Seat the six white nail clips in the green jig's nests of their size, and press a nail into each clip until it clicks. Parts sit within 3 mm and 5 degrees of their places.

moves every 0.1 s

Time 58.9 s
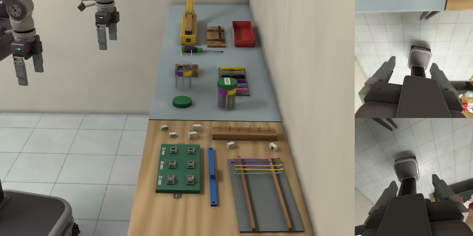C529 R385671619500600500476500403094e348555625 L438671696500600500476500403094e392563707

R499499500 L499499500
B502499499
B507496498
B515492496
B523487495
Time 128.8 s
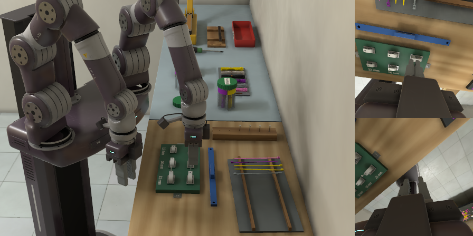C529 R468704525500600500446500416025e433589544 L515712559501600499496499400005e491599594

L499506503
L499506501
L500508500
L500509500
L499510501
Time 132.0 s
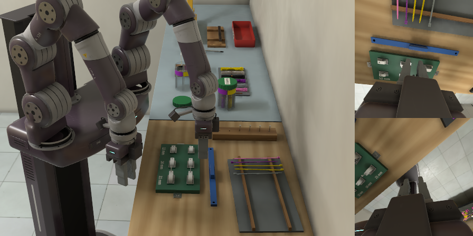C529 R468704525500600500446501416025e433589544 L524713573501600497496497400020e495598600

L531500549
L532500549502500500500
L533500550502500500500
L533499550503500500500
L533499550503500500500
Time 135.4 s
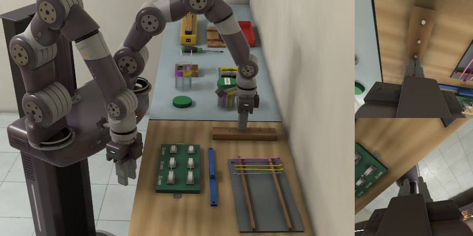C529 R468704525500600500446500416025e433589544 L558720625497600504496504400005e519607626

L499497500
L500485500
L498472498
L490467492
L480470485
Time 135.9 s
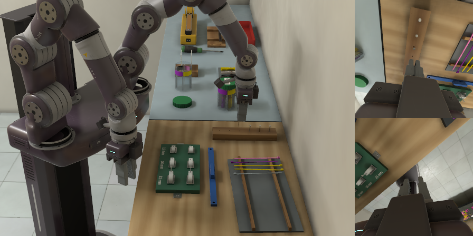C529 R468704526500600500446500416025e433589544 L556710623498600504496504400005e514601626

L469481476500500500500
L459493469499500500500
L452499464
L449500461498500500500
L448500460
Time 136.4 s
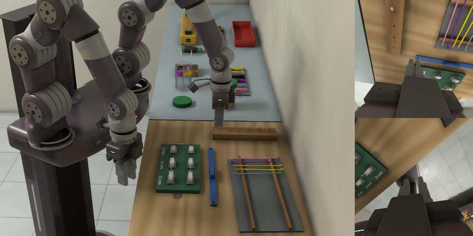C529 R468704525500600500446500416025e433589544 L534707604500600503496503400005e499593619

L447500460
L447501461498500501500
L448503461
L453507465498500500500
L460510470
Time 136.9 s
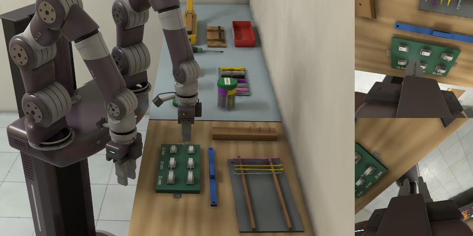C529 R468704525500600500446500416025e433589544 L508709584501600502496502400005e486591610

L470511478498500501500
Re500501500 L480511486e499504484
L490507493
hold
L499500500
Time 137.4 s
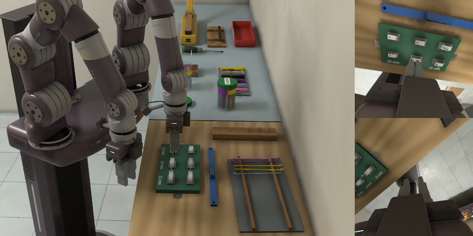C529 R468704525500600500446500416025e433589544 L501712579500600500496500400005e484593604

hold
hold
L499502500499500499500
L499505500
L499507501499500499500
L499507501
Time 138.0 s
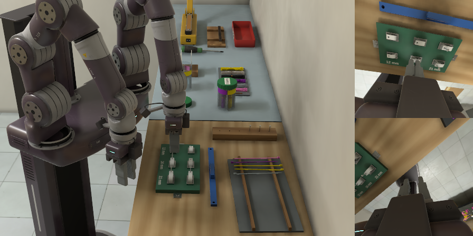C529 R468704525500600500446500416025e433589544 L501714579501600499496499400005e484594603

L500506501
L500506500
L500507500
L500508500
L500507501
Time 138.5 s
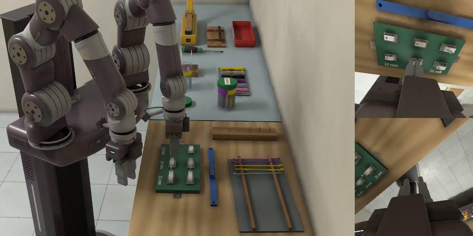C529 R468704525500600500446500416025e433589544 L501718579501600499496499400005e486596600

L500506501
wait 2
L500501501
L500498501
L500497501
hold
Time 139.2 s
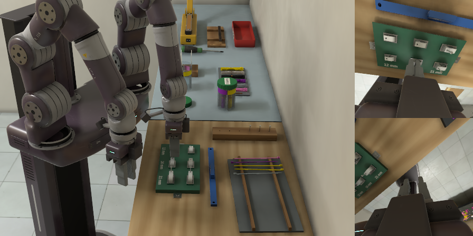C529 R468704525500600500446500416025e433589544 L501718579501600499496499400005e486596600

hold
hold
L499501501
L499502501
hold
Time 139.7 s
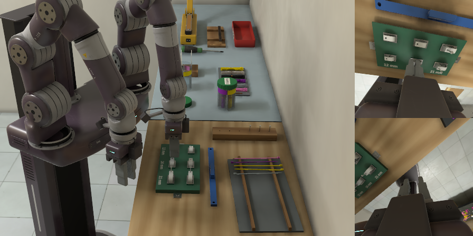C529 R468704525500600500446500416025e433589544 L501718579501600499496499400005e486596600

hold
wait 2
L500500501500500500515
hold
L500500500
hold
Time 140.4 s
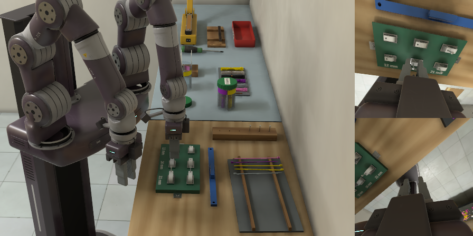C529 R468704525500600500446500416025e433589544 L501719579501600499496499400020e486596600

L499494500
L499484501
L504482504
L512490509
L524497516501500500500
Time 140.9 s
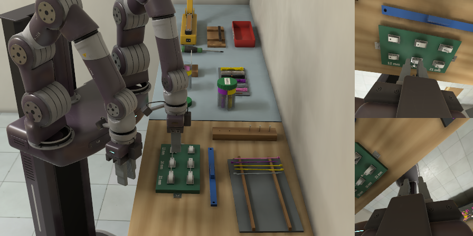C529 R468704525500600500446501416025e433589544 L503713581501600499496499400020e485593605

L534499523
L542500529501500501500
L547500533
L549500534502500500500
L549499534
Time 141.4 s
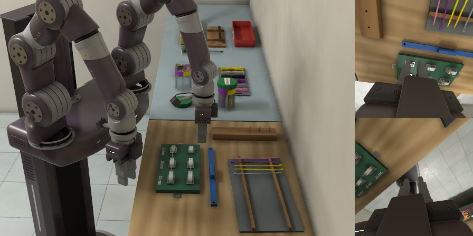C529 R468704525500600500446501416025e433589544 L525713595499600500495500400020e497595612

L549499534
L549500534502500499500
L549500534503500500500
L550501534
L547502532
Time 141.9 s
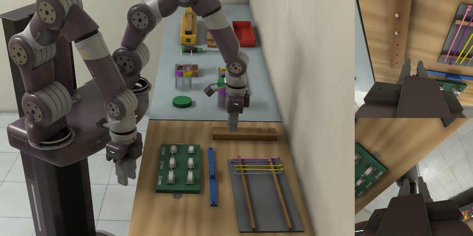C529 R468704525500600500446501416025e433589544 L551713613498600502496502400020e512600621

L540503529502500499500
L531503523
L523503516
L513503509501500500500
L505501504
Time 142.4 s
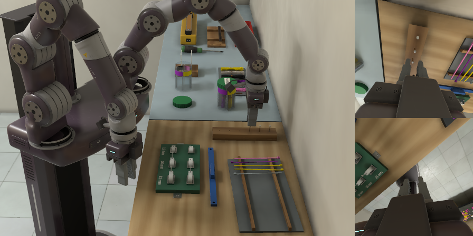C529 R468704525500600500446500416025e433589544 L566715624497600504496504400020e521607626

hold
hold
L499499499
hold
hold
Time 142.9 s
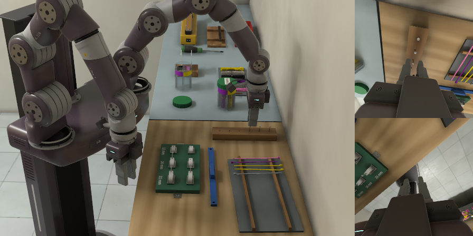C529 R468704525500600500446500416025e433589544 L566715624497600504496504400020e521607626

hold
L499499499
hold
hold
hold
L500506501
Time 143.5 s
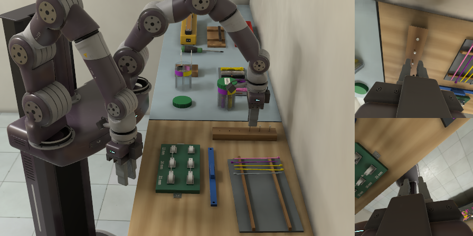C529 R468704525500600500446500416025e433589544 L567716624497600504496504400020e521607626

L500512502
L500512502
L499508501
hold
hold
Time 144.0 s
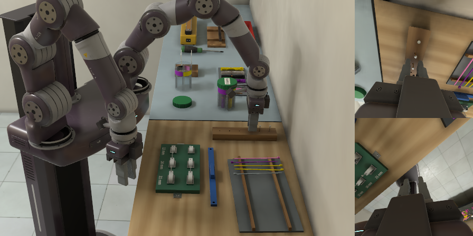C529 R468704525500600500446500416025e433589544 L567720624497600504496504400020e524610626

hold
hold
L500499500500500500480
hold
L499499500
hold
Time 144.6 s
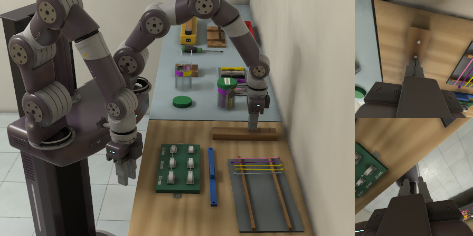C529 R468704525500600500446500416025e433589544 L567720624497600504496504400005e524610626

L499497499
L499485499
L498472498
L491467492
L483470485
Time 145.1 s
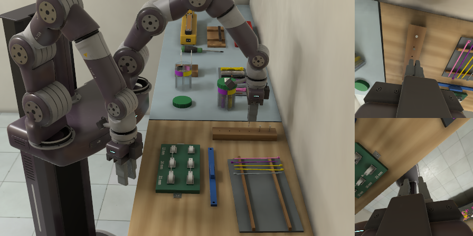C529 R468704526500600500446500416025e433589544 L565710622498600504496504400005e519604626

L472481476500500500500
L463493468499500500500
L457498463
L453499461498500500500
L452499460
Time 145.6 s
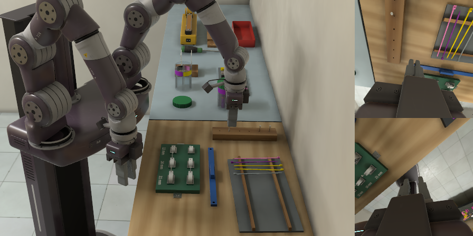C529 R468704525500600500446500416025e433589544 L545707604499600503496503400005e505596618

L452500460498500500500
L453502460498500500500
L454504461
L457507464498500500500
L464510469
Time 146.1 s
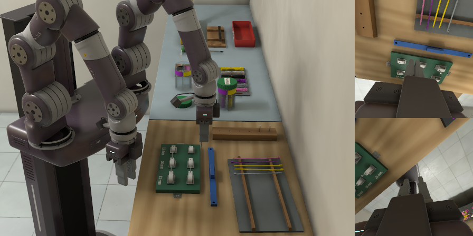C529 R468704525500600500446500416025e433589544 L522709583501600502496502400005e493594609

L473511478
L482510485
L490506492
hold
L499500501
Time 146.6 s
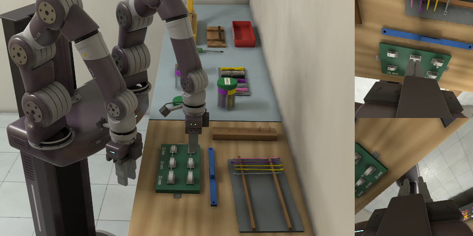C529 R468704525500600500446500416025e433589544 L516712578500600501496501400005e491595603

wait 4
L500500501
hold
hold
hold
L499502501498500499500
L499504502
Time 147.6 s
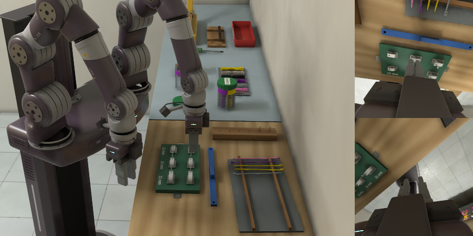C529 R468704525500600500446500416025e433589544 L516713578501600500496500400005e491596604

L500506502498500499500
L500506501
L499507501
L499507500
L499507501
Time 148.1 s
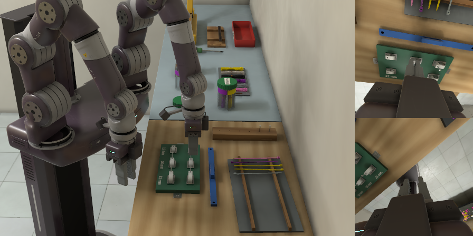C529 R468704525500600500446500416025e433589544 L516717578501600498496498400005e493597602

L500507501
L500507501
L500507501
hold
hold
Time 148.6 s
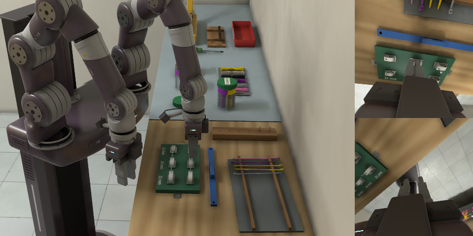C529 R468704525500600500446500416025e433589544 L516718578501600498496498400005e494599601

L499500501
L499498501
L500497501
hold
hold
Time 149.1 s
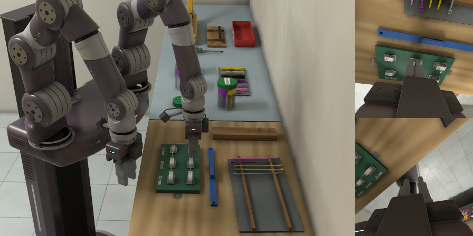C529 R468704525500600500446500416025e433589544 L516718578501600498496498400005e494598602

L499499500
hold
L499500500
L500501501
L500501501
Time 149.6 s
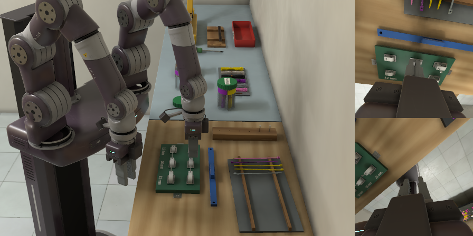C529 R468704525500600500446500416025e433589544 L516718578501600498496498400005e494598601

hold
hold
L499499501500500500515
hold
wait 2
L499498500
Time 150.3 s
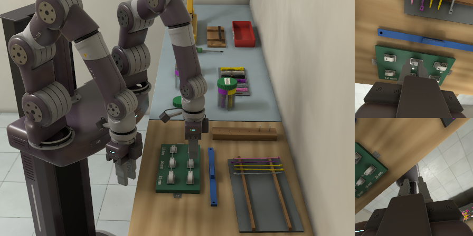C529 R468704525500600500446500416025e433589544 L516718578501600498496498400020e494598601

L499489500
L501481501
L509485507
L519494516501500500500
L532499525
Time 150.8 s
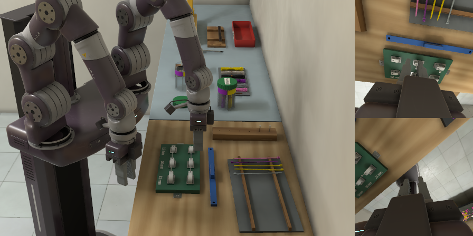C529 R468704525500600500446501416025e433589544 L521713583501600499496499400020e493595606

L542500531502500501500
L548500537
L552500540502500500500
L553500541502500500500
L553500541503500500500
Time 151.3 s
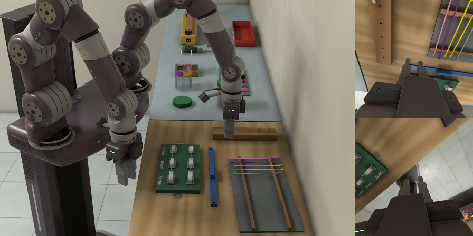C529 R468704525500600500446501416025e433589544 L547713603498600501496500400020e507599615

L554501542
L552501540502500500500
L547502537502500500500
L540504531
L530504523502499499500
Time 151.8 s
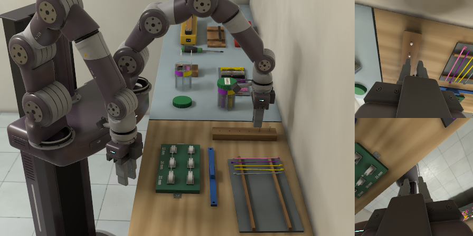C529 R468704525500600500446500416025e433589544 L572715622497600503496503400020e522609625

L519503515
L509502507501500499500
L503500502
hold
hold
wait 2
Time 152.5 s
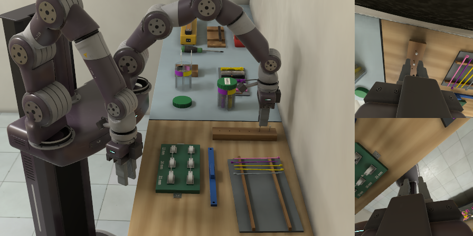C529 R468704525500600500446500416025e433589544 L576715625498600504496504400020e525612627

hold
L498499499
hold
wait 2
L499505500
L499511499
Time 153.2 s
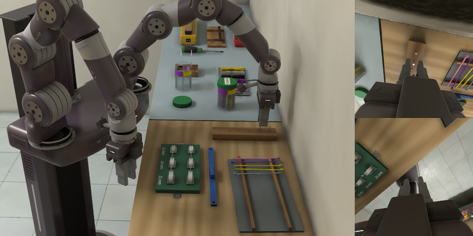C529 R468704525500600500446500416025e433589544 L575716624498600504496504400020e526612626

L499512499
L499508500
hold
L499500500
hold
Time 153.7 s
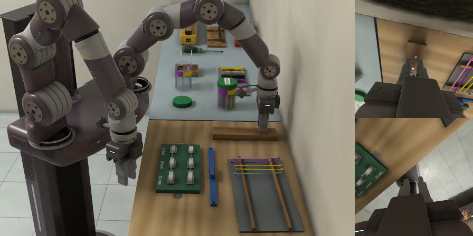C529 R468704525500600500446500416025e433589544 L575720624498600504496504400020e527615626

hold
L499499500500500500480
hold
hold
hold
L499491499
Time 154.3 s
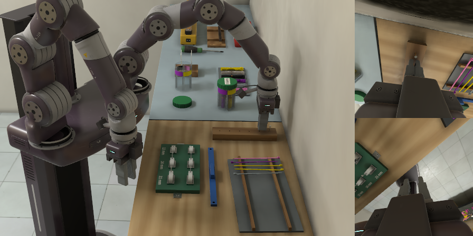C529 R468704525500600500446500416025e433589544 L575720624497600504496504400005e527615626

L499478499
L494469497
L485467495
L473474491
L461487487499500500500
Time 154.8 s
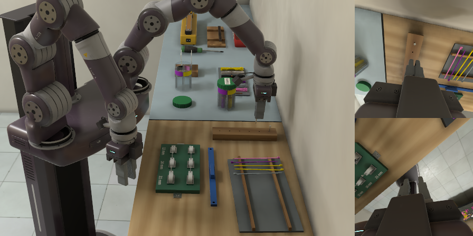C529 R468704525500600500446500416025e433589544 L570707622498600504496504400005e519605625

L452496484
L447499483499500500500
L444500482
L443500482499500500500
L443499482
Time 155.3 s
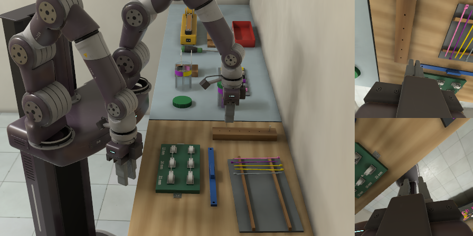C529 R468704525500600500446500416025e433589544 L543707612500600503496503400005e502594622

L443499482
L443501482498500501500
L444503482
L447506483
L453510485499500500500
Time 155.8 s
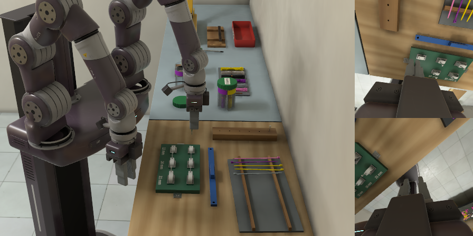C529 R468704525500600500446500416025e433589544 L514708602500600502496502400005e486589619

L463513489
L473513492
L484509495
L493504498499500501500
hold
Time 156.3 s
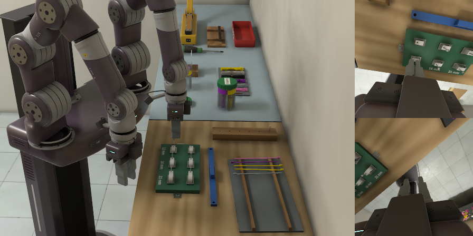C529 R468704525500600500446500416025e433589544 L502713598500600501496501400005e484591615

hold
hold
hold
L500500500
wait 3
L499503500499500500500
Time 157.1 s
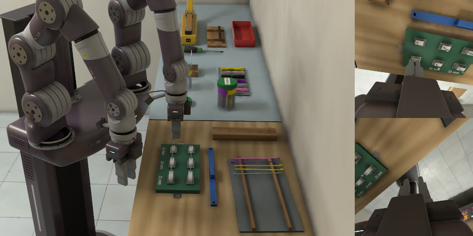C529 R468704525500600500446500416025e433589544 L502714598500600500496500400005e484591615

L499506500498500500500
L500506500
L499506501
L499508500
L499509500
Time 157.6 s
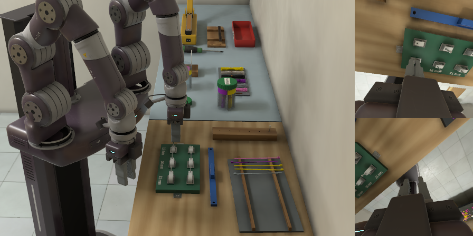C529 R468704525500600500446500416025e433589544 L502717598500600499496499400005e486593613

L500508501
L500507501
L500505501
hold
L500500501
L500498501
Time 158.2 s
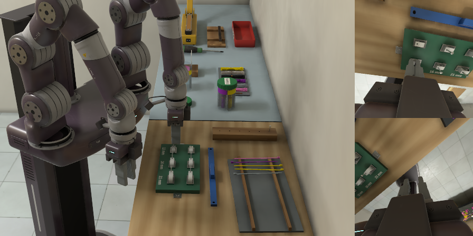C529 R468704525500600500446500416025e433589544 L502719598500600499496499400005e488594612

L499497501
hold
hold
hold
L500501500
L500502500
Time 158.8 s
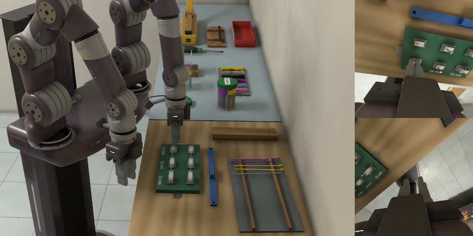C529 R468704525500600500446500416025e433589544 L502718598500600499496499400005e487594612

hold
hold
L500500501500500500515
hold
hold
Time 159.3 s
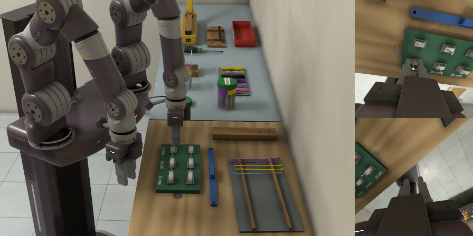C529 R468704525500600500446500416025e433589544 L502719598500600499496499400020e488594612

hold
L499498500
L499489500
L501481501
L510485504
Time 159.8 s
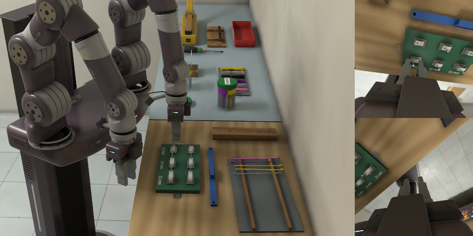C529 R468704525500600500446500416025e433589544 L502714599500600499496499400020e485592614

L522494507
L537499510501500500500
L548500514
L556500517502500500500
L561500518
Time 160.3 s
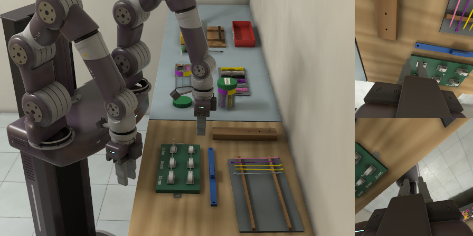C529 R468704525500600500446501416025e433589544 L525713605498600500496500400020e495593618

L561500519
L562500519502500499500
L562500519
L562500518502500500500
L562501519
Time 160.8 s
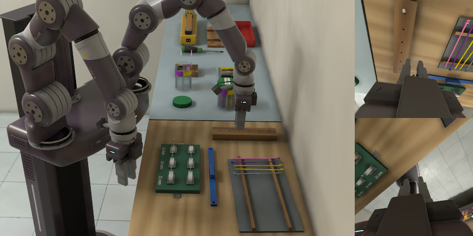C529 R468704525500600500446500416025e433589544 L558713615497600502496502400020e513602622

L560502519502500499500
L554502517
L545503513
L533504510501500499500
L522504507
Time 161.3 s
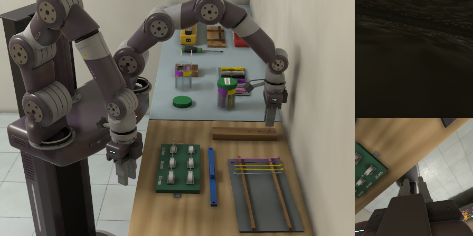C529 R468704525500600500446500416025e433589544 L582715623497600504496504400020e528615626

L512502503
hold
hold
hold
hold
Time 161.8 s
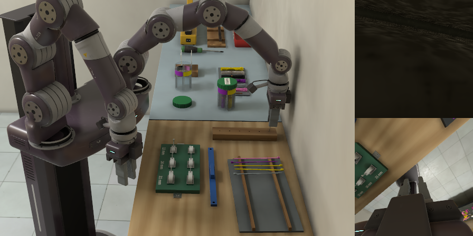C529 R468704525500600500446500416025e433589544 L584715624498600504496504400020e529617626

L500506501
L500512501
L500512501
L499507500
L499503500
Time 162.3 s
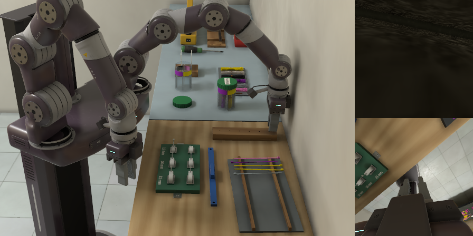C529 R468704525500600500446500416025e433589544 L584720624497600504496504400020e531620626

hold
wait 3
L498499500
L498498500
hold
hold
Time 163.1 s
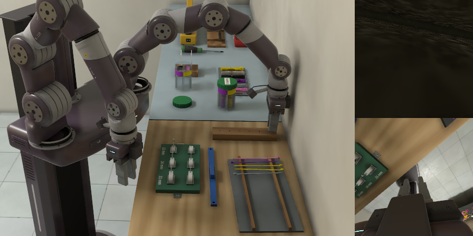C529 R468704525500600500446500416025e433589544 L584720624498600504496504400020e531620626

hold
L499499500500500500480
hold
hold
hold
